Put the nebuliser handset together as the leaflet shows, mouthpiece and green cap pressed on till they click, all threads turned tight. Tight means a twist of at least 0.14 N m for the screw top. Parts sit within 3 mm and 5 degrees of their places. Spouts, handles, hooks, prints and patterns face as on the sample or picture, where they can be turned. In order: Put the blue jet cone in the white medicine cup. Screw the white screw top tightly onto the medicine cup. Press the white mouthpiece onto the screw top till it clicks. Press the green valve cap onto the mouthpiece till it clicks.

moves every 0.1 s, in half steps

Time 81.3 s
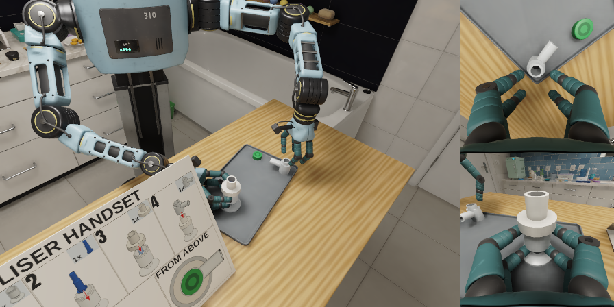C543 R506653373594519471471500404035t518475631i519525630m481517629r481483629e383626411 L555646409500600500471500596037t519526631i519473631m481473631r481527631e551573484

L497520499i500501500
L498514501
L498508501
hold
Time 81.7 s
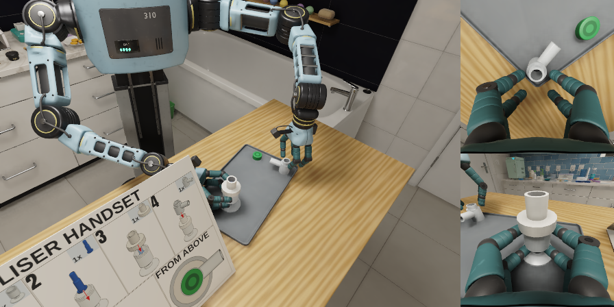C543 R506653373594519471471500404035t518475631i519525630m481517629r481483629e383626411 L555649409499600500471500596036t519526631i519474631m481474631r481526631e550574483

hold
L498500501
hold
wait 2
Lt500488500i500512500m500513500r500487500
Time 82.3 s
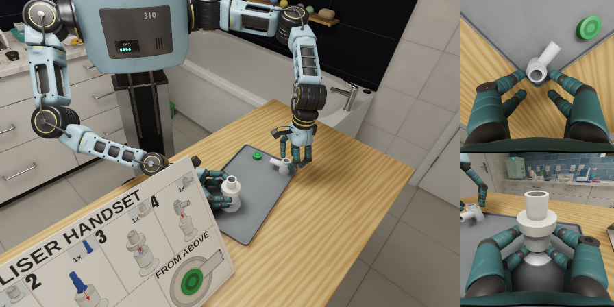C543 R506653373594519471471500404035t518475631i519525630m481517629r481483629e383626411 L555650409500600500471500596035t519526631i519474631m481475631r481525631e550574483

L498500501
Lt500491500i500509500m500509500r500491500
L498498501t500498499i500505498m500504498r500496498
Lt500496497i500509496m500504497r500496497
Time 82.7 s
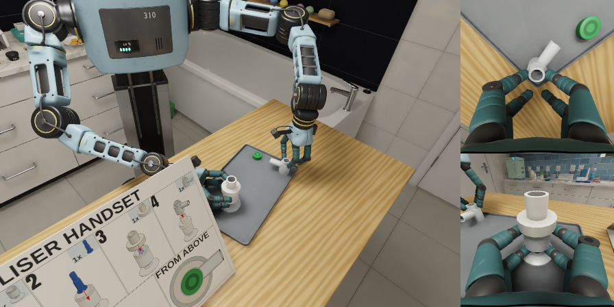C543 R506653373594519471471500404035t518475631i519525630m481517629r481483629e383626411 L555650409499600500471500596022t519518632i519481632m481486631r481514631e550574483

hold
L497498499t500491498i500512497m500508498r500492498
L497494499499498498500t500490498i500512497m500507498r500493498
L497484499499496498500i500513496m500507498r500493498
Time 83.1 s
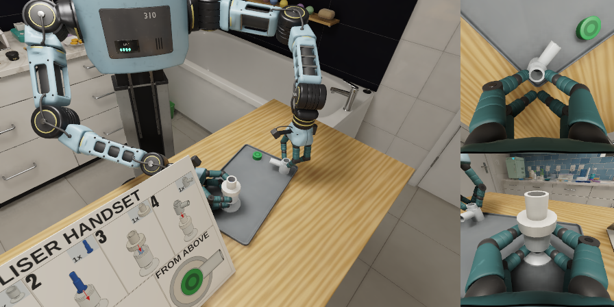C543 R506653373594519471471500404035t518475631i519525630m481517629r481483629e383626411 L555649409500600500471500596019t519517631i519481632m481493628r481507628e550574483

L496474500500490500500i500514495
L491466497500470500500
L485464491500446500500
L476468482502428499500e494486480
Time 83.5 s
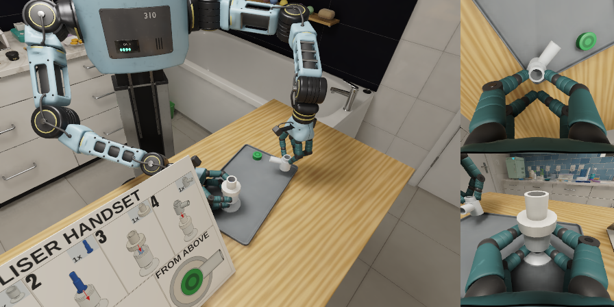C543 R506653373594519471471500404035t518475631i519525630m481517629r481483629e383626411 L554644408500600500451500587019t519516631i519481631m481493628r481507628e550572483

L469472475500418500500e493486474
L465476472500416500500e491488468
L463478472500414500500e490492470
L463480472500414500500e489492469
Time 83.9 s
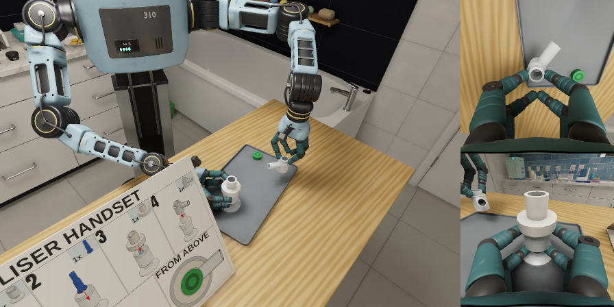C543 R506653373594519471471500404035t518475631i519525630m481517629r481483629e383626411 L548640403500600500414500551019t519516631i519481631m481493628r481507628e549570479

L462480470500414500500e487488465
L462480470500414500500
L462480470500412500500
L463480472498412501500
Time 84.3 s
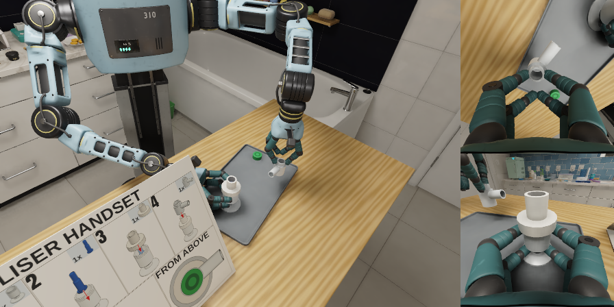C543 R506653373594519471471500404035t518475631i519525630m481517629r481483629e383626411 L542636398500600500400500500019t519516631i519481631m481493628r481507628e547568473

L463478472497414499500
L463478472499414498500
L463478472500414500500
L462480470500414500500
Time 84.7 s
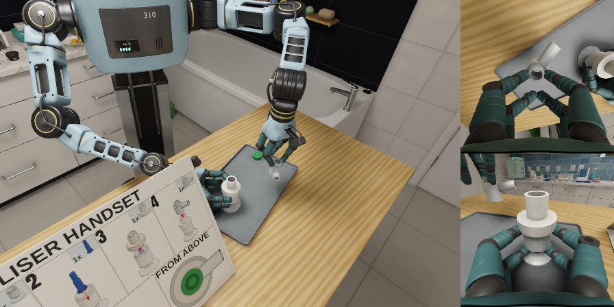C543 R506653373594519471471500404035t518475631i519525630m481517629r481483629e383626411 L535633392500600500414500449019t519516631i519481631m481493628r481507628e545567468

L463480472500414500500
L463480472500412500500
L464480471500412500500e477486467
L463480472498414501500e477484467
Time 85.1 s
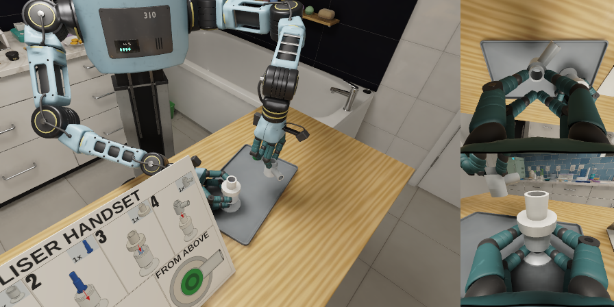C543 R506653373594519471471500404035t518475631i519525630m481517629r481483629e383626411 L529630387500600500452500412019t519516631i519481631m481493628r481507628e541565463

L463480472500414500500
L463480472500414500500
L464480471500414500500
L464480471499414498500
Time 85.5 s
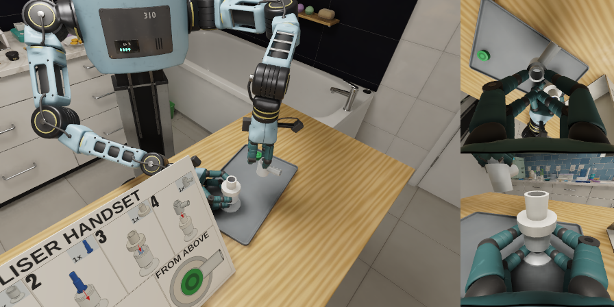C543 R506653373594519471471500404035t518475631i519525630m481517629r481483629e383626411 L524627382500600500497500400019t519516631i519481631m481493628r481507628e537563457

L463480472499414498500
L463480472500412500500
L463480472498412501500
L463480472498414501500
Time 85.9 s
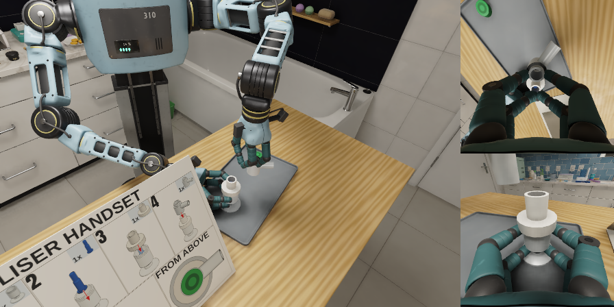C543 R506653373594519471471500404035t518475631i519525630m481517629r481483629e383626411 L517623376500600500554500416019t519516631i519481631m481493628r481507628e532561452

L463480472500414500500
Rt500518494i500474491 L463480472500414500500
L463482472500414500500
L465488472500418500500
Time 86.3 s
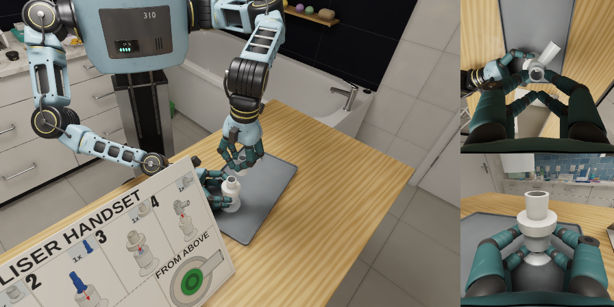C543 R506653373594519471471500404035t518475631i519526630m481517629r481483629e383626411 L511620372500600500586500449019t519516631i519481631m481493628r481507628e525560447

L469496475500424500500
L480508484499446498500
L488516493497468499500
L496518500498486501500
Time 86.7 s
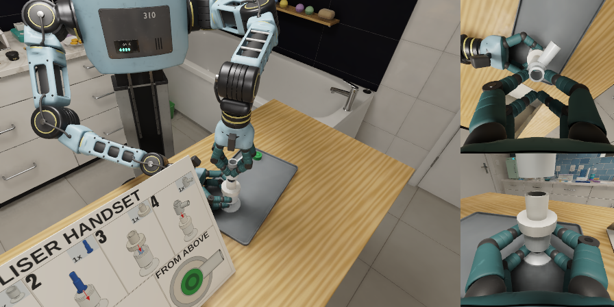C543 R506653373594519471471500404035t518475631i519526630m481517629r481483629e383626411 L507621368500600500599500483019t519516631i519481631m481493628r481507628e521560443

L499512503
L499506503
L498502501
hold
hold
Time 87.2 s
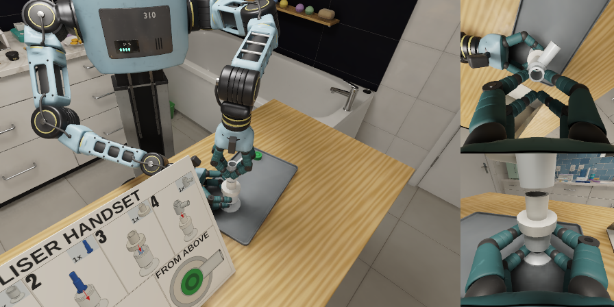C543 R506653373594519471471500404035t518475631i519526630m481517629r481483629e383626411 L507622368500600500599500486019t519516631i519481631m481493628r481507628e521561443

hold
L498502501501502497500
L497506502500506496500
L497508502
L497506502
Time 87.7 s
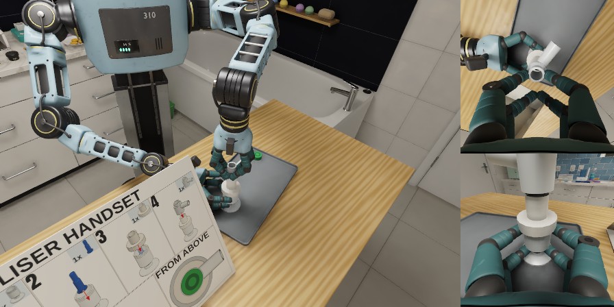C543 R506653373594519471471500404035t518475631i519526630m481517629r481483629e383626411 L506624368501600500599498483019t519516631i519481631m481493628r481507628e521561443

L499506503
L499506503
L499508503e493498493
L498508501e492498495
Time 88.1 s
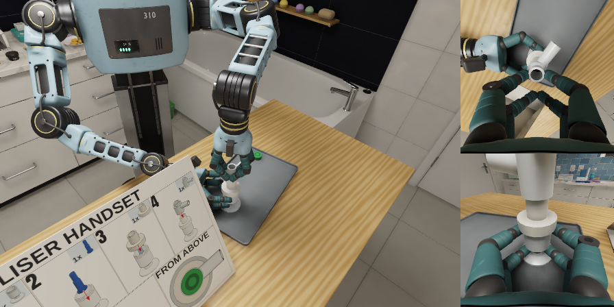C543 R506653373594519471471500404035t518475631i519526630m481517629r481483629e383626411 L506625368501600500599499483019t519516631i519481631m481493628r481507628e521562443

Le494502494
hold
hold
hold
L500502500t500489496i500518493m500506497r500494497
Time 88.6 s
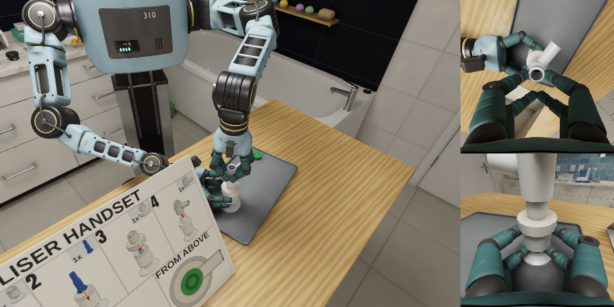C543 R506653373594519471471500404035t518475631i519526630m481517629r481483629e383626411 L506625368502600500599498483019t519516631i519482631m481493628r481507628e520561443

L500504500t500482492i500529486m500516491r500483491
L500506500t500476488i500538478m500525484r500475484
L500508500t500476487i500539476m500525483r500475483
L500512500t500476488m500525483r500475483
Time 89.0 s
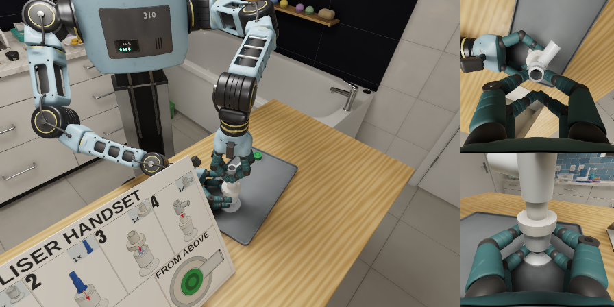C543 R506653373594519471471500404035t518475631i519526630m481517629r481483629e383626411 L507626368501600500599498483017t519515630i519482631m481495627r481505627e520562443

L500516500i500539476m500526482r500475482
L499518503t499475487i500538476m500526481r500474481
L501520502m500527481
L501520502
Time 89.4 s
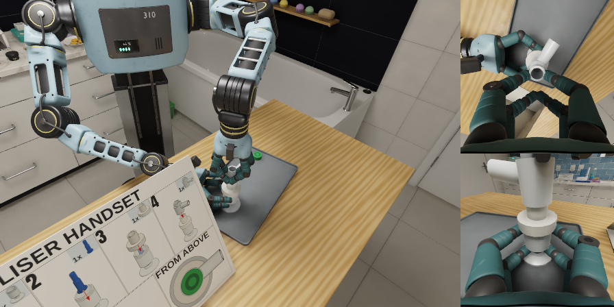C543 R506653373594519471471500404035t518475631i519526630m481517629r481484629e383626411 L507627367502600500599498483015t519515630i519484631m481495627r481505627e520562442

L500524500i500539475
L500528500t500474486m500527480r500473480
L500530500
Lt500473486i500541473m500529479r500471479
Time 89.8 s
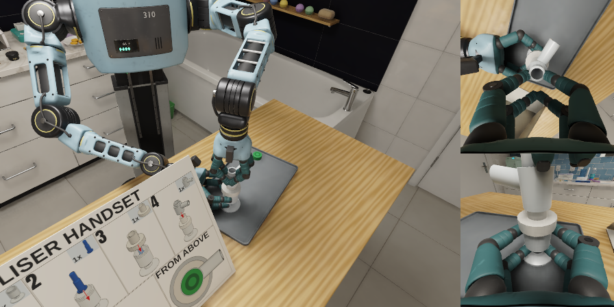C543 R506653373594519471471500404035t518475631i519526630m481517629r481484629e383626411 L507628367502600500599498483015t518515630i519484630m481495627r481505627e519563442

L501524502t500472485i500541472m500529478r500471478
L501518502m500530477r500471477
L501512502
L501506502
L501500502
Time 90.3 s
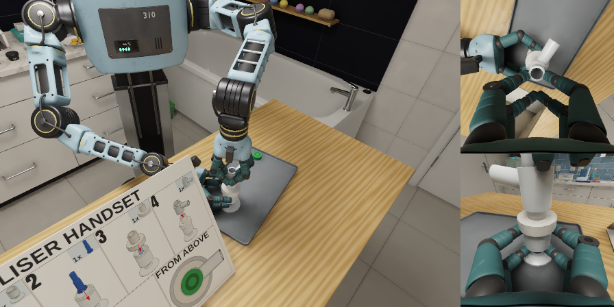C543 R506653373594519471471500404035t518475631i519526630m481517629r481484629e383626411 L507628367502600501599499483015t518515630i519484631m481495627r481505627e519563442

L501498502
L499498503
L499496503t500473485m500529478r500471478
L499498503499500498500t500475487i500539475m500526481r500474481
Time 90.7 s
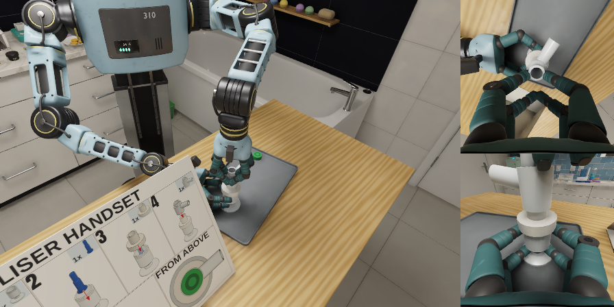C543 R506653373594519471471500404035t518475631i519526630m481517629r481484629e383626411 L506628367501600500599499483015t518514630i519483631m481495627r481505627e520563442

Lt500480491i500532483m500519488r500481488
Lt500482492i500530485m500517490r500483490
L499498503t501487496i500522491m500510495r500490495
Lt500490497i500517494m500507497r500493497
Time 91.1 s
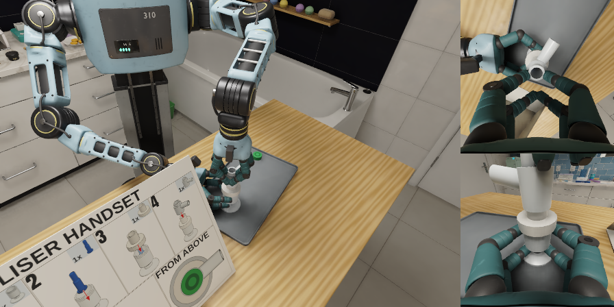C543 R506653373594519471471500404035t518475631i519526630m481517629r481484629e383626411 L507628367502600500599498483016t518515630i519483631m481495628r481505628e520563442

L499500503t500496499i500506498m500503499r500497499
Lt500501500i500499500m500499500r500501500
Lt500503499i500498499m500497499r500503499
Lt500505499i500496499m500496499r500504499
Lt500514500i500489499m500483502r500517502
Lt500511501i500487500m500482503r500518503
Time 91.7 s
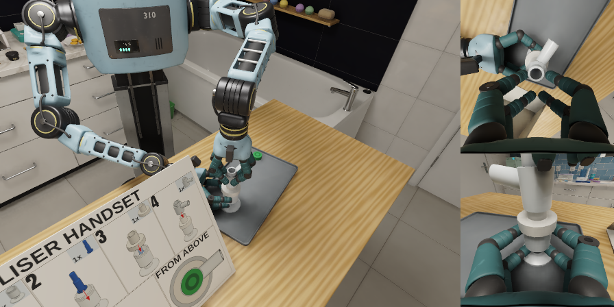C543 R506653373594519471471500404035t518475631i519526630m481517629r481484629e383626411 L507628367502600500599498483025t518520630i519479631m481491628r481509628e520563442

Lt500506501i500493500m500485503r500515503
L499496503i500499500m500491501r500509501
L499484503
L502468506
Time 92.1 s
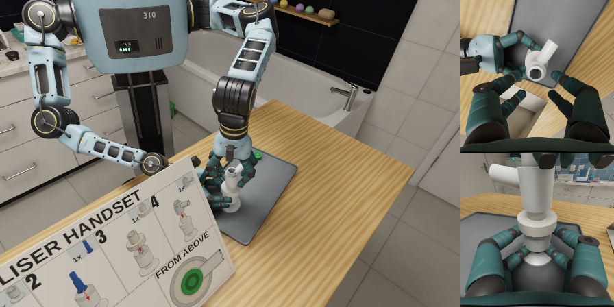C543 R506653373594519471471500404035t518475631i519526630m481517629r481484629e383626411 L507627367502600500599498483042t518528631i519470631m481473631r481527631e520562443

L509456525500504500500
L519454552500508500500
L533482581501512502500r500501500
L541516600501514502500
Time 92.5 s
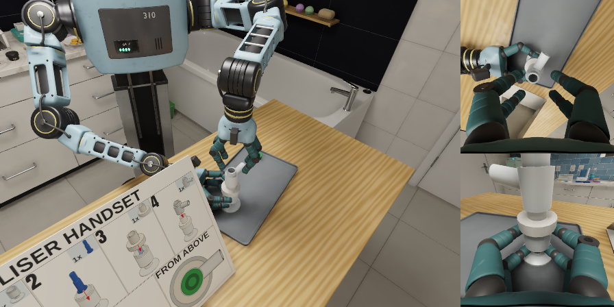C543 R506653373594519471471500404035t518475631i519526630m481517629r481484629e383626411 L510621375502600499598498479041t518528631i519471631m481472631r481528631e528557449

L544544609501514502500
L544556612501514502500
L544560612503514501500
L544560612503514501500e554518587
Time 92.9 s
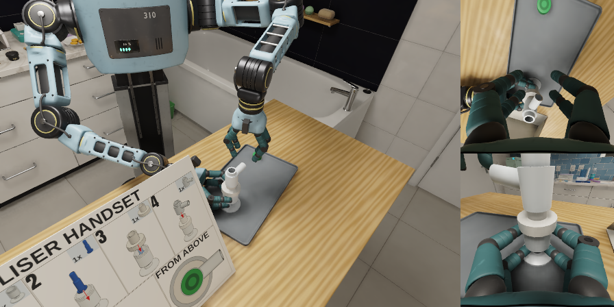C543 R506653373594519471471500404035t518475631i519526630m481517629r481484629e383626411 L518629394502600499596498471041t518528631i519471631m481472631r481528631e542559465

L543560610504514502500e547518591
L541560607502516503500
L536568596501514502500
L529574579503512501500
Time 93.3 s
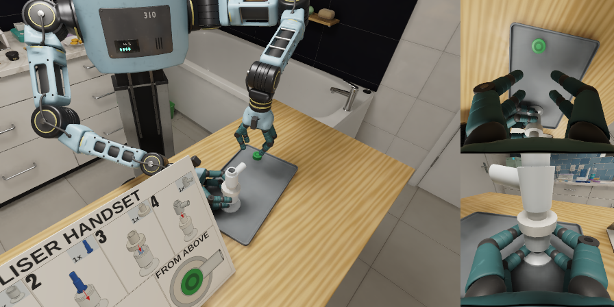C543 R506653373594519471471500404035t518475631i519526630m481517629r481484629e383626411 L525640412500600499593499462041t518528631i519471631m481472631r481528631e549563482

L518564550502508499500
L508546523502506499500
L500526507
L498516501
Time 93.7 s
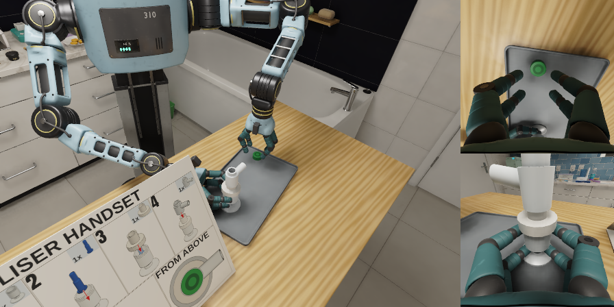C543 R506653373594519471471500404035t518475631i519526630m481517629r481484629e383626411 L528650419500600500591500458041t518528631i519471631m481472631r481528631e551567486

hold
hold
hold
L499508498
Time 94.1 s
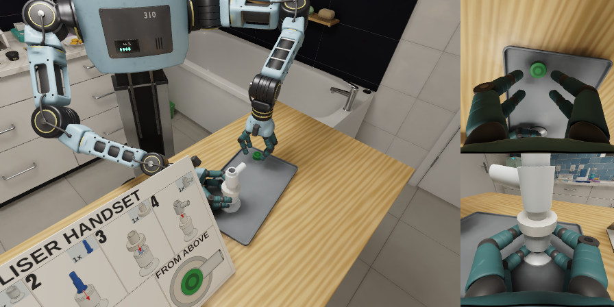C543 R506653373594519471471500404035t518475631i519526630m481517629r481484629e383626411 L528651419501600500591499458041t518528631i519471631m481472631r481528631e551567486

L500518496
L500528496
L500532496
L499526498
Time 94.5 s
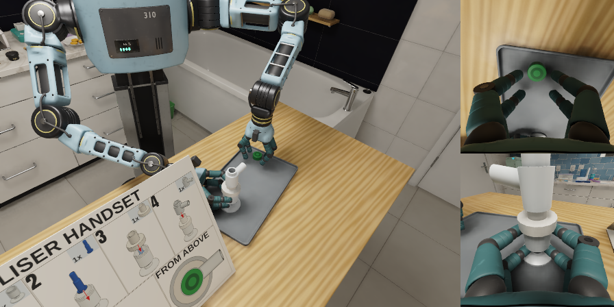C543 R506653373594519471471500404035t518475631i519526630m481517629r481484629e383626411 L528655418501600500591500458041t518528631i519471631m481472631r481528631e550569484

L498518501
L498510501
hold
hold
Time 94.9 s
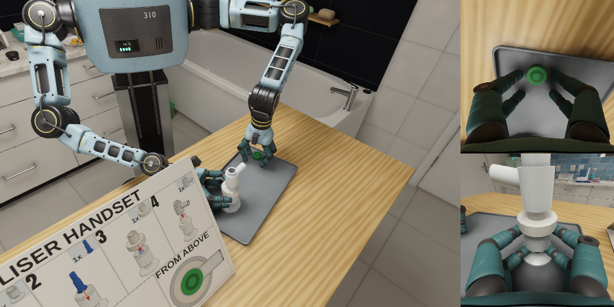C543 R506653373594519471471500404035t518475631i519526630m481517629r481484629e383626411 L528658418501600500591499458041t518528631i519471631m481472631r481528631e550570483

hold
L498500501t500494500i500506500m500505500r500495500
Lt500488500i500512500m500511500r500489500
Lm500511500r500489500
Lt500495500i500507500m500504500r500496500
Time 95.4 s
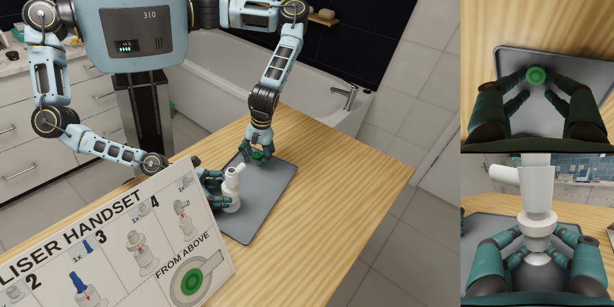C543 R506653373594519471471500404035t518475631i519526630m481517629r481484629e383626411 L528658418500600500591500458027t518519632i519476632m481481631r481519631e550570483

Lt500501499i500500499m500504500r500496500
L500500500500500500500t500496498i500506498m500503499r500497499
Lt500491497i500513496m500509497r500491497
L497496499t500487496i500519494m500514494r500486494
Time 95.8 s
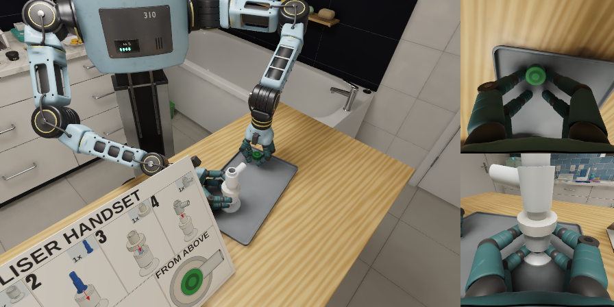C543 R506653373594519471471500404035t518475631i519526630m481517629r481484629e383626411 L528658418500600500591500458026t518518631i519476631m481487629r481514629e550570483

L497486499i500519494m500512495r500488495
L497470499
L494444494m500503499r500497499
L490422485e497472499
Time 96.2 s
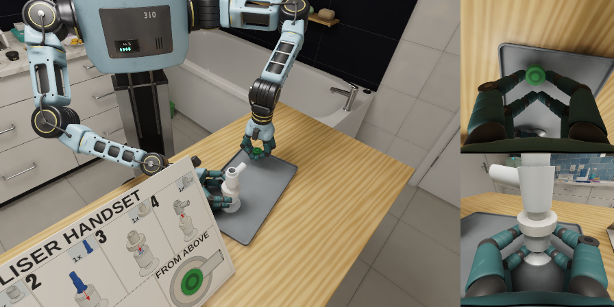C543 R506653373594519471471500404035t518475631i519526630m481517629r481484629e383626411 L528652417500600500591500458025t518518630i519477631m481494626r481507626e550568484

L482408469e492462484
L475406450
L467412431
L461422418
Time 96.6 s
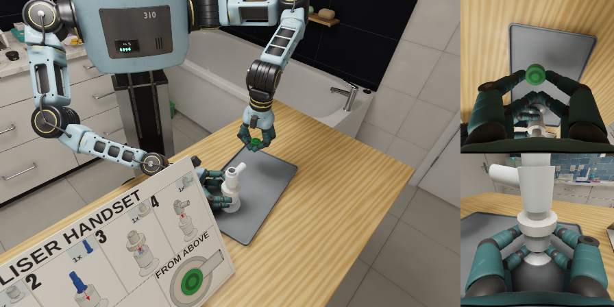C543 R506653373594519471471500404035t518475631i519526630m481517629r481484629e383626411 L524635408501600500591500458025t518518630i519477631m481494626r481507626e548562479

L456434409
L453442404
L450448401
L450452401
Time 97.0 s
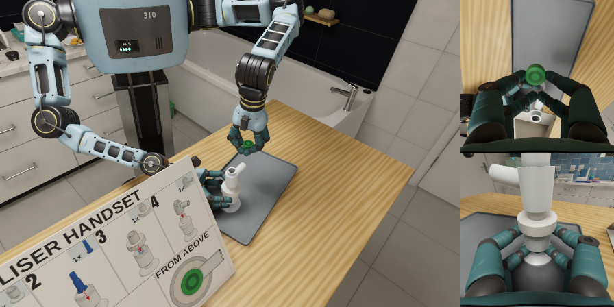C543 R506653373594519471471500404035t518475631i519526630m481517629r481484629e383626411 L516625390500600501591500458025t518518630i519477631m481494626r481507626e540558464

L452454400
L452458400
L455476408
L461498421
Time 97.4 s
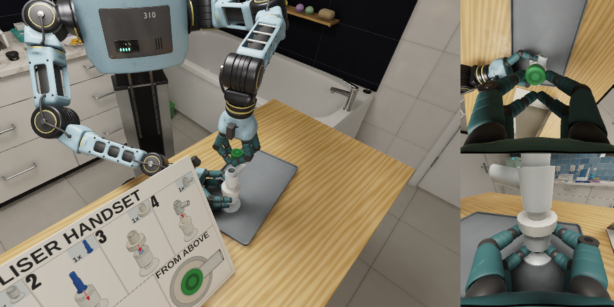C543 R506653373594519471471500404035t518475631i519526630m481517629r481484629e383626411 L508619373500600501591500458025t518518630i519477631m481494626r481507626e527558449

L475514450
L489522476
L498520494
L503514501
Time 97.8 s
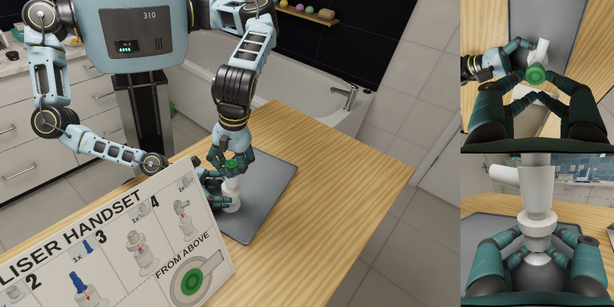C543 R506653373594519471471500404035t518475631i519526630m481517629r481484629e383626411 L505622368500600501591500458025t518518630i519477631m481494626r481507626e520561443

L501508502
hold
hold
hold
L500502504498500501500
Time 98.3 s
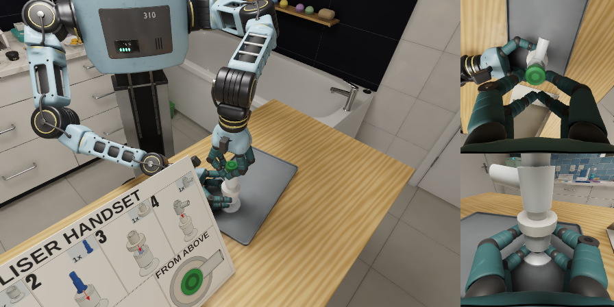C543 R506653373594519471471500404035t518475631i519526630m481517629r481484629e383626411 L505623368500600500591500458025t518518630i519477631m481494626r481507626e520561443

L500506504
L500508504
L500508504501500502500
L499508503
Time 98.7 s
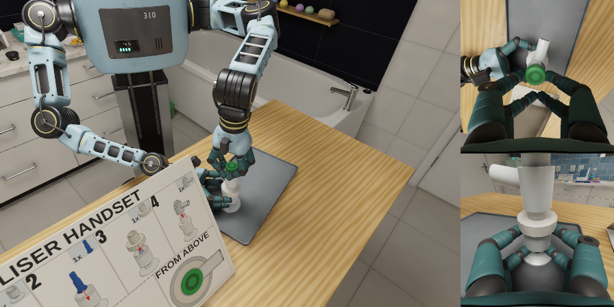C543 R506653373594519471471500404035t518475631i519526630m481517629r481484629e383626411 L506624368500600500591500458025t518518630i519477631m481494626r481507626e521562443

L499508503
L501508502
L501506502
L500504500
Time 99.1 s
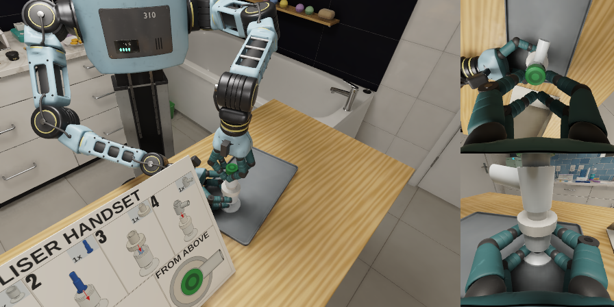C543 R506653373594519471471500404035t518475631i519526630m481517629r481484629e383626411 L506626368499600500591501458025t518518630i519477631m481494626r481507626e521563443

L498502501
hold
hold
hold
Lt500484494i500528489m500511495r500489495
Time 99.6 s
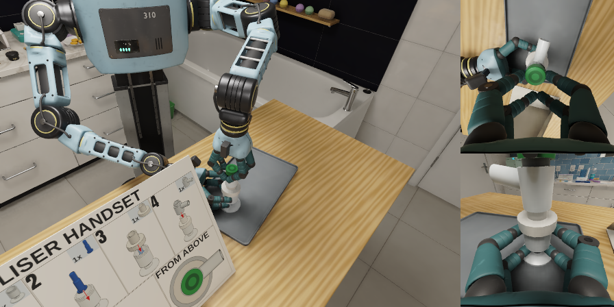C543 R506653373594519471471500404035t518475631i519526630m481517629r481484629e383626411 L506626368499600500591501458025t518518630i519477631m481494626r481507626e521563443

L500502500t500477490i500537481m500520488r500480488
L500504500t500477489i500537480
L500508500t500476489m500519488r500481488
L500510500t500478490i500536482m500518489r500482489
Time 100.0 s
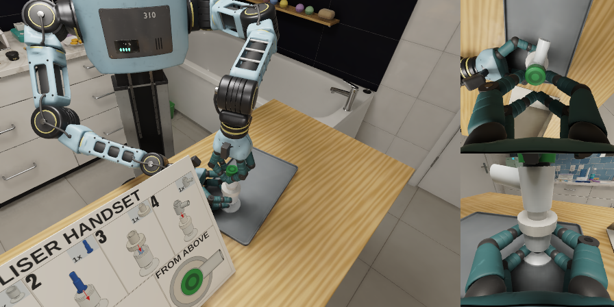C543 R506653373594519471471500404035t518475631i519526631m481517629r481484629e383626411 L506627368499600500591501458023t518517630i519478631m481495626r481506626e521563443

L500514500m500517490r500483490
L498516501
L498518501t500479491i500535483
L499522503
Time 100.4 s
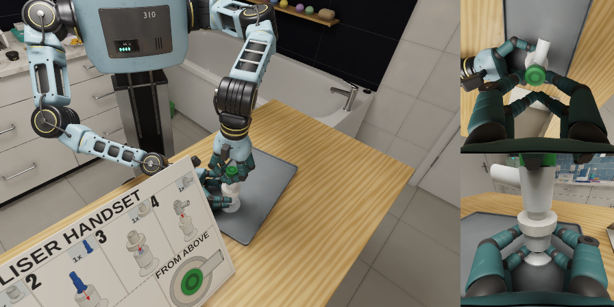C543 R506653373594519471471500404035t518475631i519526631m481517629r481484629e383626411 L506628368499600500591501458023t518517630i519478631m481495626r481506626e520564442

Rm500487495r500510496 L501526502
L500526500
hold
L498514501t501478490
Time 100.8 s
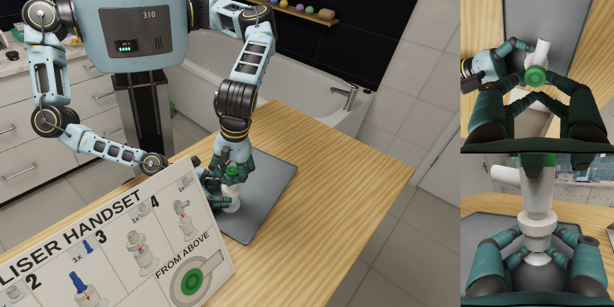C543 R506653373594519471471500404035t518475631i519526631m481517629r481484629e383626411 L506629368499600501591501458023t518517630i519478631m481495626r481506626e520565442

L498506501
L498498501
L498492501
L498492501
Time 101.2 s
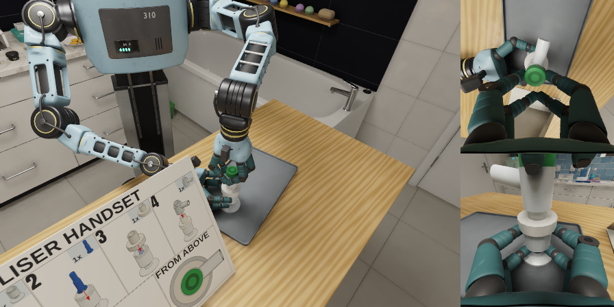C543 R506653373594519471471500404035t518475630i519526631m481517629r481484629e383626410 L506629368499600501591501458023t519517630i519477631m481495626r481506626e520564442

L499492503
hold
L499494503
hold
hold
